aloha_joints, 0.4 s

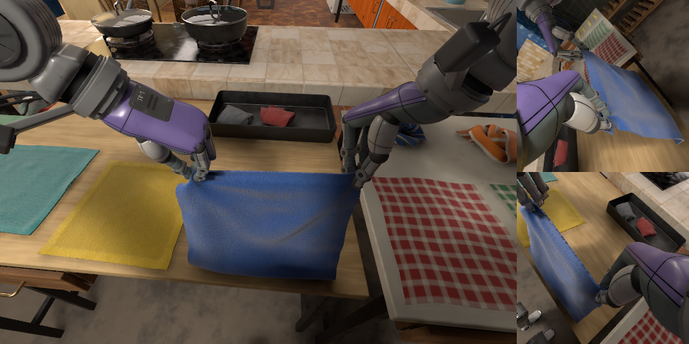R joints 103 61 -58 131 -87 87 -129, 376 -135 1056, -37 11 -92, 87 39 -30, 0, tips 13 39 125, 18 52 126, 4 50 125, -13 47 122. L joints 141 62 -106 130 111 -50 -32, 391 100 1052, 19 0 -98, 1 100 0, 0, tips 16 -41 125, 21 -56 126, 3 -49 126, -13 -47 122. Torso joints 426. Base. Head 0 49. Camera 167 0 1305, 66 0 -75, 0 -100 0
[2.456, 1.082, -1.846, 2.261, 1.939, -0.876, -0.557, 0.00, 0.016, -0.041, 0.125, 0.021, -0.056, 0.126, 0.003, -0.049, 0.126, -0.013, -0.047, 0.122, 1.799, 1.066, -1.018, 2.278, -1.526, 1.511, -2.254, 0.00, 0.013, 0.039, 0.125, 0.018, 0.052, 0.126, 0.004, 0.050, 0.125, -0.013, 0.047, 0.122, 0.426, 0.000, 0.000, 0.000, 0.001, 0.850]

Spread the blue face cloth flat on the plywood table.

[2.382, 1.019, -1.872, 2.149, 1.923, -0.832, -0.637, 0.00, 0.017, -0.065, 0.115, 0.020, -0.043, 0.120, 0.004, -0.041, 0.122, -0.013, -0.047, 0.122, 1.757, 1.022, -1.064, 2.179, -1.618, 1.488, -2.301, 0.00, 0.018, 0.065, 0.114, 0.020, 0.035, 0.119, 0.005, 0.045, 0.122, -0.013, 0.047, 0.122, 0.426, 0.000, 0.000, 0.000, 0.002, 0.849]
